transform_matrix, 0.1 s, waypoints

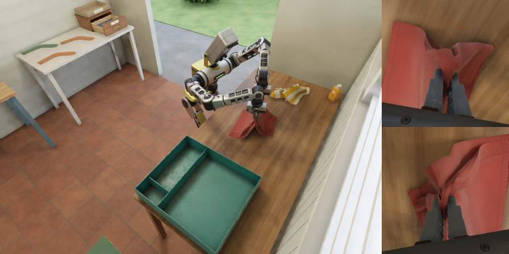R 552 -111 158, 11 5 -99, -87 -48 -12, 8. L 469 46 158, 10 6 -99, 87 47 11, 8. Base. Camera 1065 -1017 1180, -54 40 -74, 64 76 -5
right matrix: 0.481 -0.871 0.105 0.552 -0.877 -0.478 0.053 -0.111 0.004 -0.118 -0.993 0.158; gripper: 0.008
left matrix: -0.477 0.873 0.099 0.469 0.879 0.474 0.057 0.046 0.003 0.115 -0.993 0.158; gripper: 0.008
base: 0.000 0.000 0.000

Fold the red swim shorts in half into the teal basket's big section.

right matrix: 0.480 -0.849 0.221 0.550 -0.877 -0.467 0.113 -0.113 0.007 -0.249 -0.969 0.203; gripper: 0.005
left matrix: -0.481 0.850 0.214 0.465 0.876 0.467 0.118 0.044 0.001 0.245 -0.970 0.203; gripper: 0.006
